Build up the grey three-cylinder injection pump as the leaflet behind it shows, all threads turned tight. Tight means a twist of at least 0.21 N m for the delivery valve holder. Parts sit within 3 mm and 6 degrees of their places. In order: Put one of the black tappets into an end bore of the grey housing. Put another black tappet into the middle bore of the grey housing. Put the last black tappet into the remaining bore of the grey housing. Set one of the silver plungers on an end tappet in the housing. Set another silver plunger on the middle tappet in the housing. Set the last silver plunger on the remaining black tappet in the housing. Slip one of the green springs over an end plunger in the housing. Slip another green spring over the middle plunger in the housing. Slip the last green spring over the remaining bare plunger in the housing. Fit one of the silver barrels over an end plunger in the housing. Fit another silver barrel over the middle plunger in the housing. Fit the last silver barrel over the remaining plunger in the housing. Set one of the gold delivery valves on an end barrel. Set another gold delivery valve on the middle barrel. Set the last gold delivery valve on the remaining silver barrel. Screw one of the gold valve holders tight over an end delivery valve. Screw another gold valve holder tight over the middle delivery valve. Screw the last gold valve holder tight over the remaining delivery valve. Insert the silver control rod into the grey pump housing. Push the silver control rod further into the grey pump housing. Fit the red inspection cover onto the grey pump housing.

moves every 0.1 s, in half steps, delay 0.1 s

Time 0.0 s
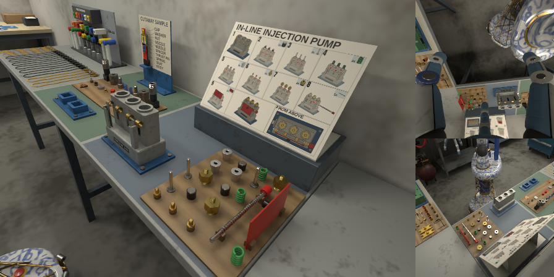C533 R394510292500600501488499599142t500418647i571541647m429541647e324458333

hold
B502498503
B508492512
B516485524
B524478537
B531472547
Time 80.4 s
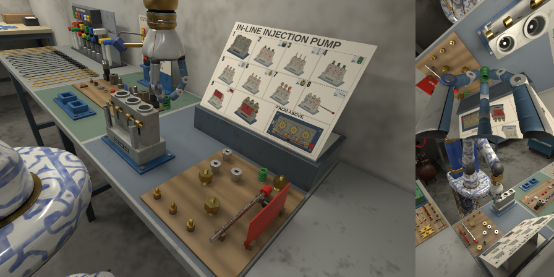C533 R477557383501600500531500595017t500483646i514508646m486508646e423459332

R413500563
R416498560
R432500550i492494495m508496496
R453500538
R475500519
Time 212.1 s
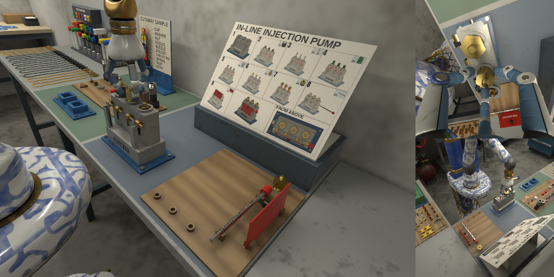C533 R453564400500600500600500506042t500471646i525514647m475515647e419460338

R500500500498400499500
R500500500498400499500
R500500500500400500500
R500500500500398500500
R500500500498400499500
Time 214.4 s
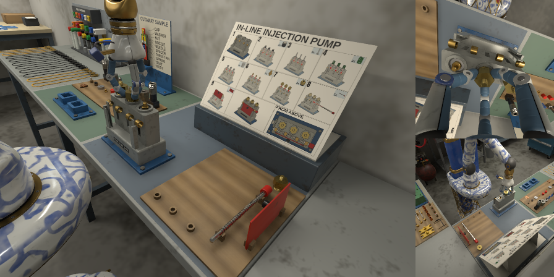C533 R453564400500600500455500590027t500478646i518510646m482511646e421460337

R501496498500600500500t500514494i483491491m517490491
R500496500500600500500i482490490m517489490
R498496499502602501500i482490491
R498496499502602501500t500513494i483491491m516490491
R498496499500602500500t500512495i484491492
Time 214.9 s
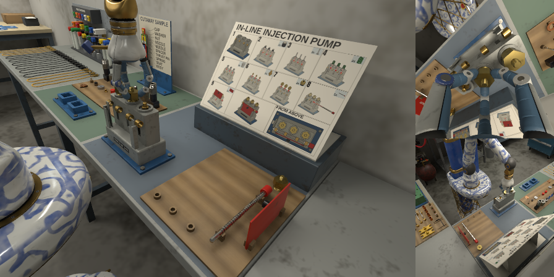C533 R453564400500600500548500588027t500478646i518511646m482511646e420460337

R500496500500600500500m515490492
R498496499502600501500i485491492
R498496499502600501500
R498496499502602501500t500511495
R498496499500600500500i486492493m514491493
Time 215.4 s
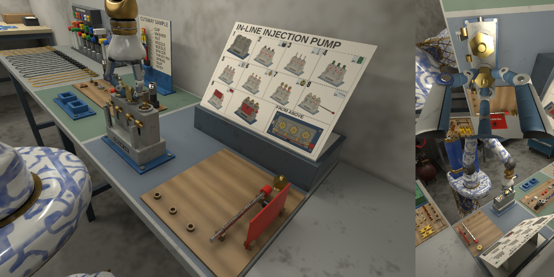C533 R453564400500600500599500511027t500478646i518511646m481511646e420460338

R498496499500600500500t500510496
R498496499502600501500
R498496499502600501500m513490493
R498496499500602500500i486492493
R498496499500602500500
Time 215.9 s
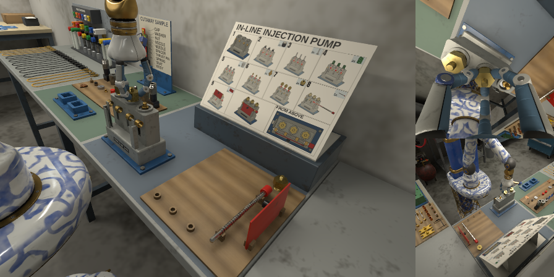C533 R453564400500600500566500425027t500478646i518511646m482511646e419460338

R497496501500602500500t500509496i487493493m512491493
R497496501500602500500m511491494
R497496501502594501500t500507497i490495495m509493495
R500496500502558501500t500502499i496498499m503498499
R500496500500520500500t500499500i500500501m499500500
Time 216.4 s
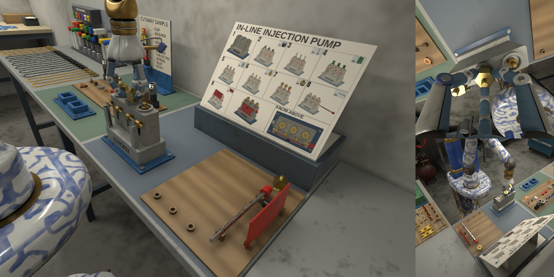C533 R453564400500600500481500402027t500478646i519511646m482511646e418460338

Rt500499500i501501500m499500500
Rt500498500i501501499m498500500
R500500500500500500500t500498500i501501499m498501500
Rt500496500i504502500m496502500
Ri504502500m496502500
Rt500497500
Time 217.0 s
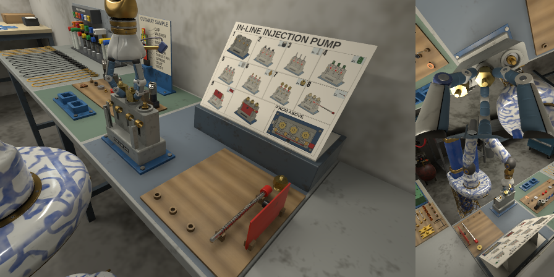C533 R453564400500600500477500403035t500474646i522513647m478513647e418460338

R500500500500484500500m498501500
R500500500500446500500
R500500500500412500500
R500498500500402500500
R500498500500400500500
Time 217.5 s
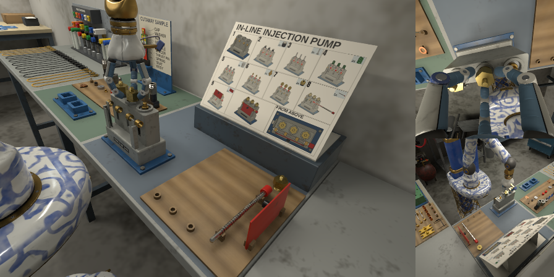C533 R453564400500600500515500401041t500471646i525514647m475514647e419460338

R500500500499400497500
R500500500499400497500
R501500498500400500500
R501500498499398502500
R500498500500400500500
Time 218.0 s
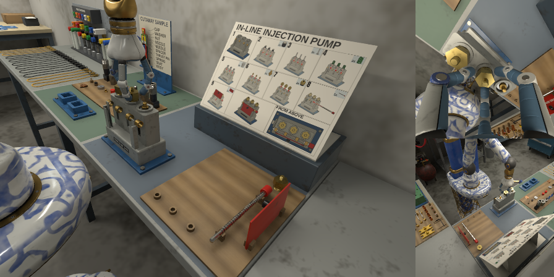C533 R453564400500600500589500455041t500471646i525514647m475514647e419460338

R499498502500400500500
R500500500498400499500
R500500500498400499500
R500500500500400500500
R500500500500400500500
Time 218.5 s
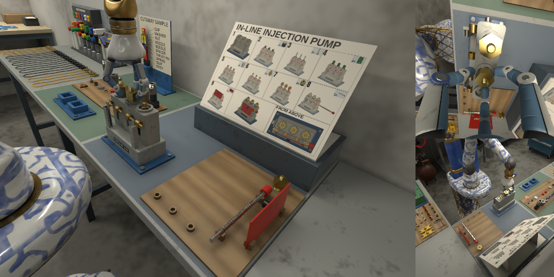C533 R453564400500600500588500547041t500471646i525514647m475514647e420460337

R501500498498402499500
R500500500498400499500
R500498500500398500500
R498500499500400500500
R500500500498398499500i503499501
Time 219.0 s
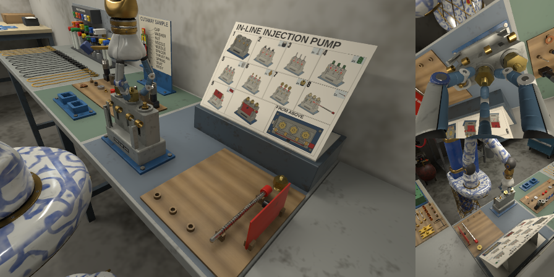C533 R453564400500600500512500599040t500471646i523515646m475514647e421460337

R500500500498400499500t500503500i497498500m504498500
R500500500498400499500t500504500i496498500
R500500500500416500500i495498500m504497500
R500500500500456500500t500504501i496498500m504498500
Rt500500501i499499499m501499499
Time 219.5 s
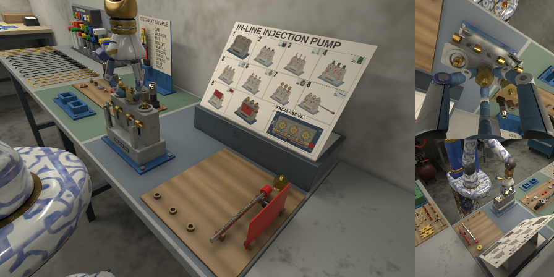C533 R453564400500600500429500570034t500475646i521512647m479513647e422460337

R500498500500498500500t500507498i491494496m509495496
Rt500514494i482490491m518490491
Rt500516492i479488489m521488489
R500500500500516500500t500514494i482490491m518490491
R501498498500554500500t500512494i484491491m516491491
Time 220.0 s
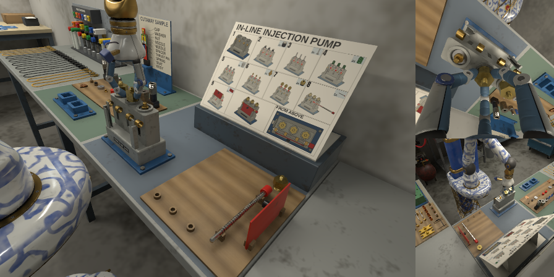C533 R453564400500600500425500566026t500478646i518510646m482510645e422460337

R501498498500586500500i484491492m515491492
R500500500502596501500t500511495
R500498500502596501500
R499498497500596500500t500512495
R499500497500596500500m516490492
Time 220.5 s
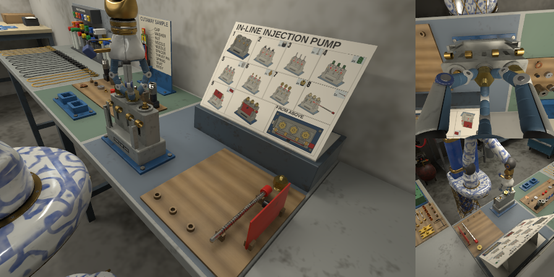C533 R453564400500600500488500599027t500478646i518510646m482511646e421460337

R498498499500596500500
R498498499500596500500
R498500499502598501500
R498498499502596501500e491500503
R498498499500596500500
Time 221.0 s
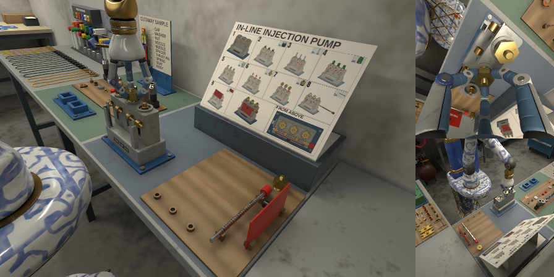C533 R453564400500600500572500569027t500478646i518510646m482511646e420460337

R498500499500598500500t500511496i484491492m515490492
R498500499502596501500
R498498499502590501500
R498500499502582501500t500509496i485493493m513490493
R497500501500574500500i484495493m510489494
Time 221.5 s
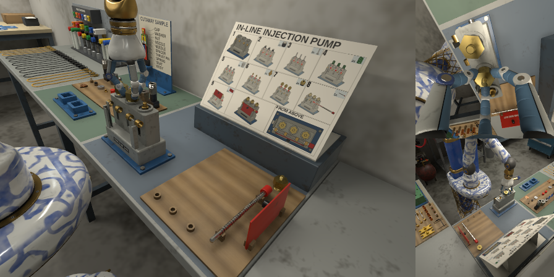C533 R453564400500600500599500486027t500478646i520509646m483512646e419460338

R499500502500568500500t500508496i484497493m508488494
R499500502500568500500t500507497i486496494
R497500501502570501500t500508497i486495494m511490494
R497500501502570501500t500510496i484494492m513489493
R497500501500568500500i483493492m514488492
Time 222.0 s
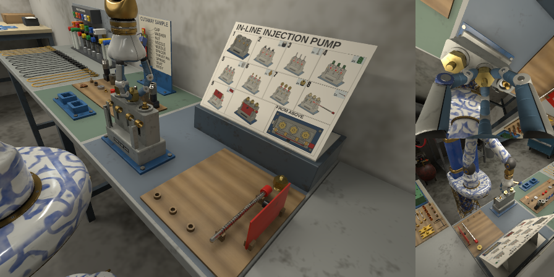C533 R453564400500600500568500427027t500478646i519510646m482511646e418460338

R497500501500568500500i483494492m513488492
R499500502502568501500
R499500502502568501500i482496492m511486493
R499500502500568500500
R499500502500560500500i480498492m509483493
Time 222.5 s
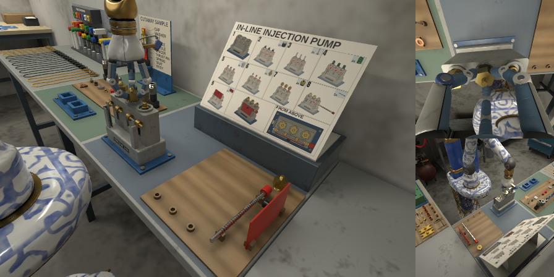C533 R453564400500600500511500401027t500478646i521508646m485514645e418460338

R500500500500534500500i479500492m508482493
Ri478501491m506481493
R500500500500504500500i477502491m505480493
hold
Rt501510496i477503491
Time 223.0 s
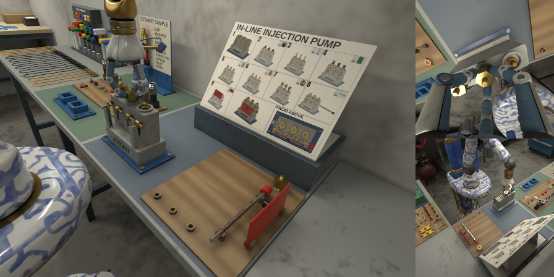C533 R453564400500600500484500401027t500478646i521506646m486514645e418460339

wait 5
R500502500
hold
Rt501511496m506479493
Rt501511496
Rt501509496i480503493m505482494
Rt500504499i492499498m503494498
Rt500499500i501500500m500501500
Rt500499500i501501500m499500500
Rt500499500i501502500m498500500
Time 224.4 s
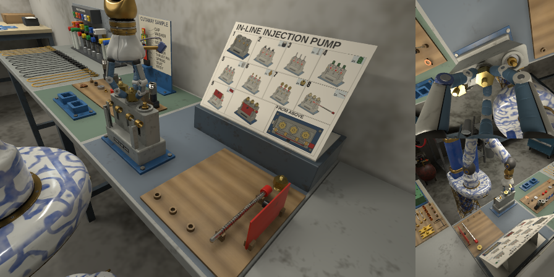C533 R453564400500600500484500401030t500476646i523506646m485515645e418460339

Rt500498500i501502500m497500500
Rt500496500i502503500m496501500
Ri502502500
Ri502503500m496501500
Ri500504500m496499501
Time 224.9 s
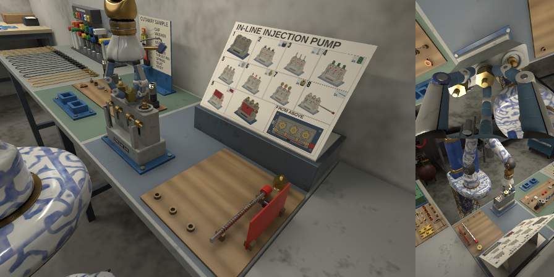C533 R453564400500600500483500401038t500472647i525509646m481517646e418460339

Rm496498501
Ri500503500m496498501
hold
hold
R502464501i500501500
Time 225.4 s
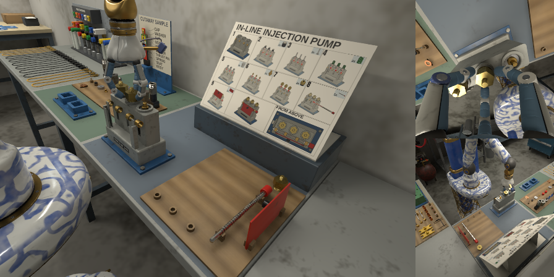C533 R453564400500600500483500401041t500471647i526514646m476514647e418460339

R508434496500494500500
R534446483500474500500
R563476473500452500500
R581506469500438500500
R587528464498432499500
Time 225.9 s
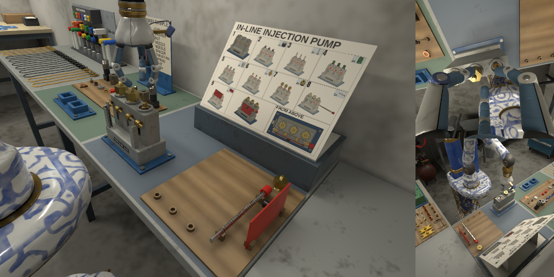C533 R463554396500600501509501400042t500471647i525514646m475514647e418459334

R587536462498430499500
R589536463500430500500
R587534462501432498500
R587536464499432497500
R587536464499432497500
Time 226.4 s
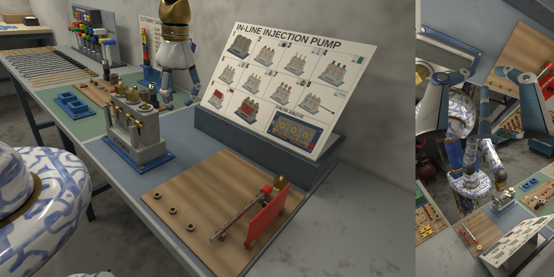C533 R487564386499600500567500426042t500471647i525514646m475514647e428462342

R587536462501430498500
R587534462501430498500
R587534464501432498500
R587536464498432499500
R587534462498432499500
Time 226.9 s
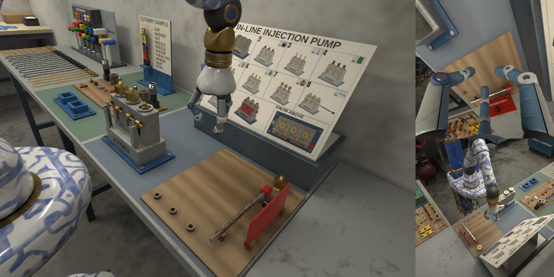C533 R511574376499600500598501483042t500471647i525514646m475514647e445470347

R587534462501430498500
R587536462501430498500
R587534464501432498500
R587534464501432498500
R587536462501432498500
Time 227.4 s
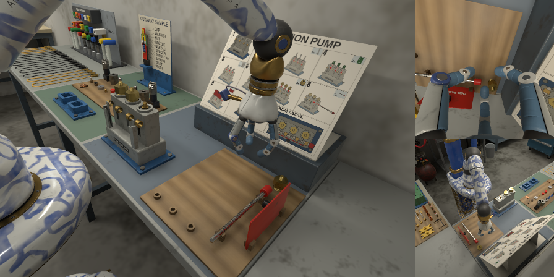C533 R536584366499600500588501547042t500471647i525514646m475514647e465482344

R582534465501434498500
R567526473499446497500
R548518479499462497500
R526510489501478498500
R509504497
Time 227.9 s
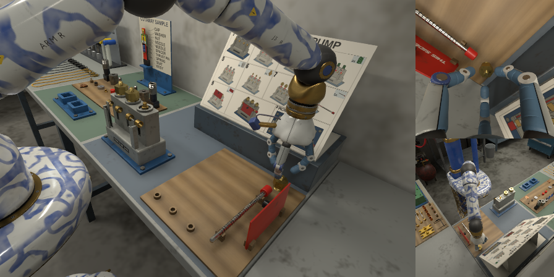C533 R554592358499600500556500583042t500471647i525514646m475514647e480498338

hold
hold
hold
hold
hold
R503510505500512500500
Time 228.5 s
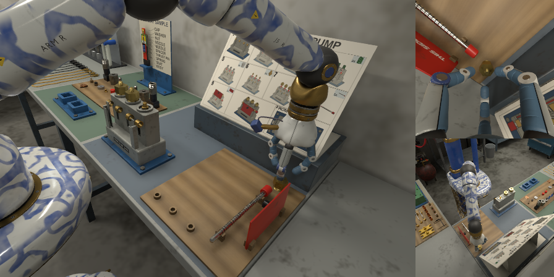C533 R554592358500600500554500584042t500471647i525514646m475514647e481499338

R504522508500522500500
R503530505500518500500
R501530503500510500500
R500530500
R500526500
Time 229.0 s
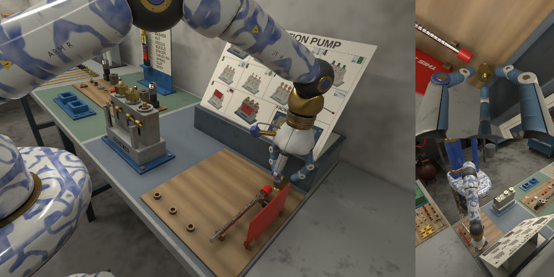C533 R555599360500600500565500576042t500471647i525514646m475514647e483503339

R500516500
hold
hold
Rt500503500i498499500m502498500
Rt500505500i493496500m504497500
Rt500505500i496498500m504497500
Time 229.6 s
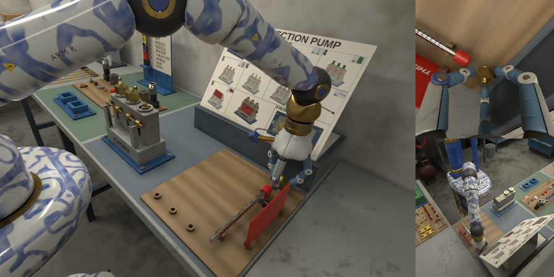C533 R555602360500600500565500576041t500472647i525514646m476514647e484504340

Rt500505500i496498500m505498500
Rt500502500m502499500
Rt500506497i492495497m509495496
Rt500511495i486492493m514491492
Rt500514493i482490490m519489489
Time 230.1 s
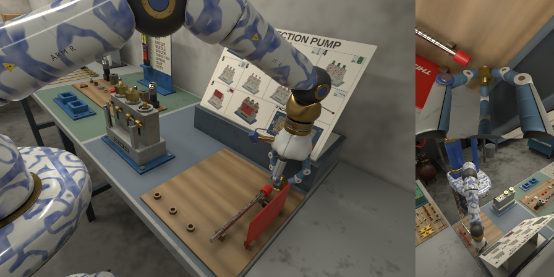C533 R555602360500600500565500576028t500478646i519511646m480511646e484504340

hold
Rt500514494
Ri483490491
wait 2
R489470503500490500500
R475442507500478500500
R448440517500456500500t500514493i482489490m519488489
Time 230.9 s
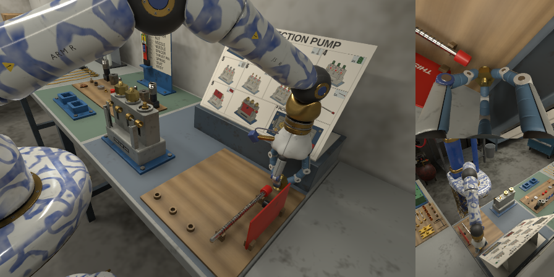C533 R554599360500600500562500578027t500479646i518511645m481511646e483502339

R425452525500434500500
R414456528497424501500t500517492i479488488m522487487
R413456530497422501500t500519491i477487486m524486485
R413458530499420502500t500520490i476486485m525485484
R414458528499422502500
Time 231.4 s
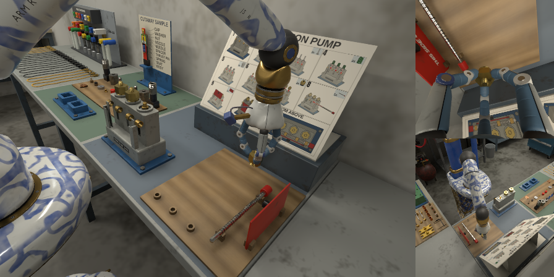C533 R535585366501600500508500600026t500479645i518511645m481510646e469483337

R413456530499422502500
R413458531499424502500
R413458530497424501500
R413458530497422501500
R413458530499422502500
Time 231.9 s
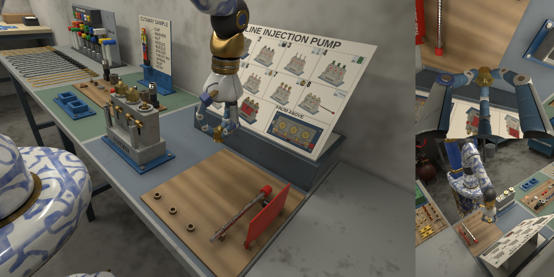C533 R511574374501600500439501579026t500479645i518511645m481510646e453470332

R415458530499422502500
R415458530499422502500
R413458530499422504500
R411456529499422504500
R413458531499422502500
